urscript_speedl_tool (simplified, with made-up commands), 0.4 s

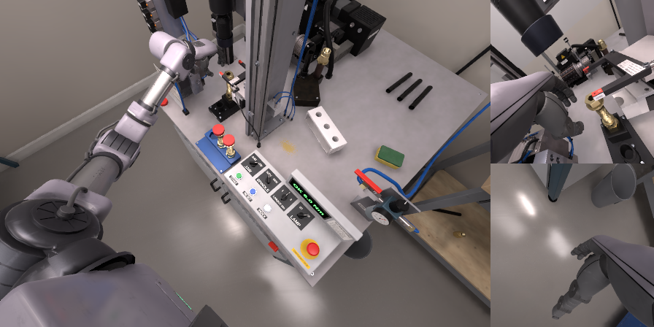R 221 1046 -438, -28 72 -64, 51 68 53, 96, tips 15 -12 123, 26 106 124, 5 106 125, -16 106 122, -40 102 103. L -111 576 622, 19 97 18, -64 26 -72, 40, tips 15 -19 124, 23 -74 125, 5 -74 125, -11 -40 66, -27 -37 60. Base. Head 40 68. Camera 1635, 0 93 37, 100 0 0

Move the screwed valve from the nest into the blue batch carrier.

right: speedl(in_tool([0.000, 0.000, 0.000, 0.00, 0.00, 0.00]), a=5)
right: rq_move(0)
right: set_thumb([0.000, 0.000, 0.000])
right: set_index([0.000, 0.000, 0.000])
right: set_middle([0.000, 0.000, 0.000])
right: set_ring([0.000, 0.000, 0.000])
right: set_little([0.000, 0.000, 0.000])
left: speedl(in_tool([0.004, -0.028, 0.061, -0.52, 0.49, -0.08]), a=5)
left: rq_move(150)
left: set_thumb([0.000, 0.000, 0.000])
left: set_index([0.000, 0.000, 0.000])
left: set_middle([0.000, 0.000, 0.000])
left: set_ring([0.000, 0.000, 0.000])
left: set_little([0.000, 0.000, 0.000])
set_base([0.000, 0.000, 0.000])
set_head([0.00, 0.00])
